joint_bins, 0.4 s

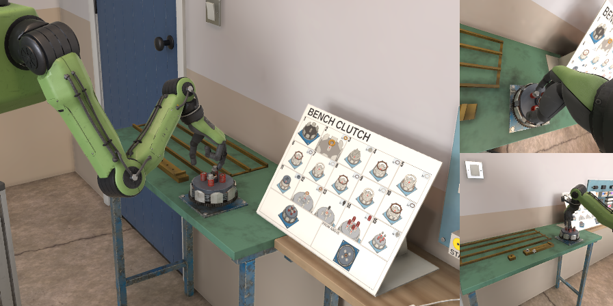R joints 10 20 120 -111 48, 452 -287 107, -11 13 -99, 66 -73 -17, 35, tips 15 13 124, 16 84 126, 6 43 74, -10 40 66. Torso joints 714. Base. Camera -764 -1397 844, 70 59 -40, 65 -76 1

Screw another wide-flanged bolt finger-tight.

134 129 118 130 131 88 128 128 128 128 128 128 128 128 128 128 128 128 128 128 128 128
